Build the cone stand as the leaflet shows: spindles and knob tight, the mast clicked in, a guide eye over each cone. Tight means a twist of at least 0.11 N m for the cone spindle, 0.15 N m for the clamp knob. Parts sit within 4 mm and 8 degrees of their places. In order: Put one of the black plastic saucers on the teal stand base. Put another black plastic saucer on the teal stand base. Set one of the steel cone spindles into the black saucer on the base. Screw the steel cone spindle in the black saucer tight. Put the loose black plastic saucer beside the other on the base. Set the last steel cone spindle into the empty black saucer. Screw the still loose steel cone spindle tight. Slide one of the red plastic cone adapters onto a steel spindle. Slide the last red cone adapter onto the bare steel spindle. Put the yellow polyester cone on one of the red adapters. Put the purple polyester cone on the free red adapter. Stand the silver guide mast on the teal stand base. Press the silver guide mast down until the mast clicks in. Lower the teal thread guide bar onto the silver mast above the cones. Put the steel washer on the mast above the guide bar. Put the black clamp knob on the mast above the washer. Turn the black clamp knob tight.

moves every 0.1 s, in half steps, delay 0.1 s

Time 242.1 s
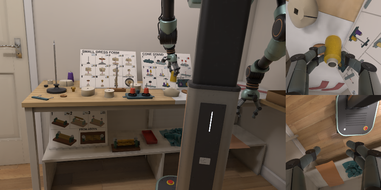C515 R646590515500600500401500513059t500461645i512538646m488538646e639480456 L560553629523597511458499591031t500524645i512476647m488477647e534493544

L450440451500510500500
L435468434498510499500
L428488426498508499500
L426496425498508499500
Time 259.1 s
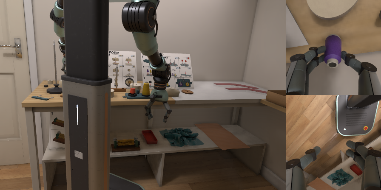C515 R523590489500600500411500546059t500461645i512538646m488538646e496480435 L363576659501596526400500503031t500524645i512476647m488477647e379475579

L501486498m500509497
L501482498
L499474496
L499462496t500487496i500510497m500510497
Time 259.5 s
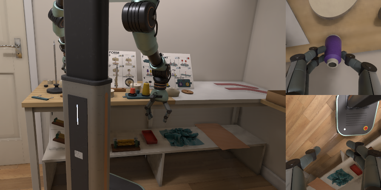C515 R523590489500600500411500546059t500461645i512538646m488538646e496480435 L363573659501596526400500503031t500524645i512476646m488477647e375475576

L499454489
L499448477i500511497
L499450458
L498456441
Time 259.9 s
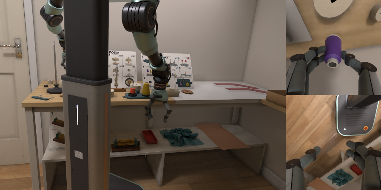C515 R523590489500600500411500546059t500461645i512538646m488538646e496480435 L363563655500596526400499503031t500524645i512476646m488477646e362472566

L498464423
L508472412500504500500
L523478404498508499500
L542482409498518499500
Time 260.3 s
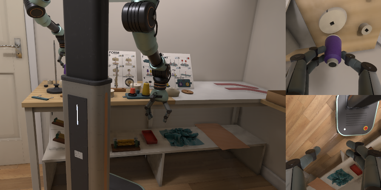C515 R523590489500600500411500546059t500461645i512538646m488538646e496480435 L363557638500596526400499505031t500524645i512476646m488477646e345458556

L560484412496528499500
L576486422496536499500
L584486430498538499500
L587486440498536499500
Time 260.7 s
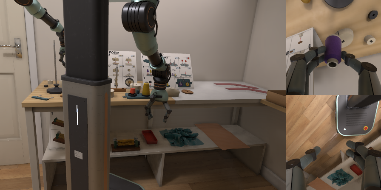C515 R523590489500600500411500546059t500461645i512538646m488538646e496480435 L377554620506597524404499526031t500524645i512476646m488477646e340448552

L594488444498538499500
L596488451501538498500
L598486458501538498500
L601486474501538498500
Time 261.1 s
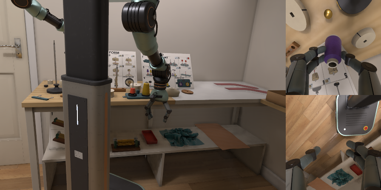C515 R523590489500600500411500546059t500461645i512538646m488538646e496480435 L397551608513597521415500552031t500524645i512476646m488477646e343459543

L604486498503536499500
L591484525503530499500
L560486549501520498500
L533488555500510500500
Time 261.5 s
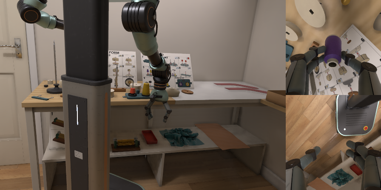C515 R523590488500600500411500546059t500461645i512538646m488538646e496480435 L417548610519596519430500571031t500524645i512476646m488477646e359477540

L509492543
L500494527
hold
hold
